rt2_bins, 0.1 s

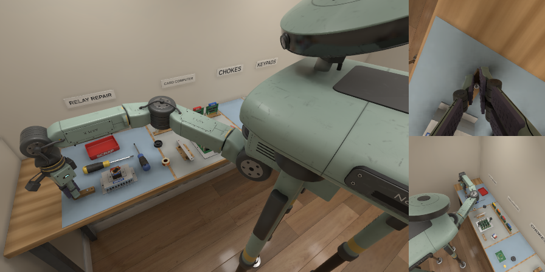R 664 459 35, 1 0 -100, 97 26 1, 8. Base. Camera 66 419 637, 53 -56 -64, -71 -70 3

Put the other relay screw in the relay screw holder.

0 128 128 128 128 128 128 243 128 128 128
